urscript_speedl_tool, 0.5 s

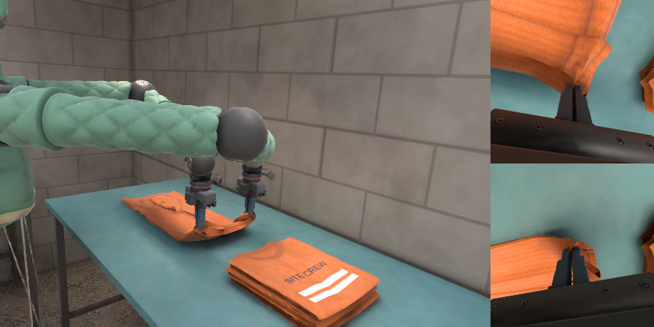R 41 452 1205, 0 100 0, 66 0 -75, 4. L -122 451 1061, 1 100 0, 66 -1 -75, 3. Base. Camera 1343, 1 22 98, 100 -6 0

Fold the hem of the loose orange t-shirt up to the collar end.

speedl(in_tool([0.000, -0.081, -0.115, -0.06, -0.01, 0.00]), a=5) # right
rq_move(244) # right
speedl(in_tool([0.000, -0.081, -0.115, -0.06, 0.00, 0.00]), a=5) # left
rq_move(246) # left
set_base([0.000, 0.000, 0.000])
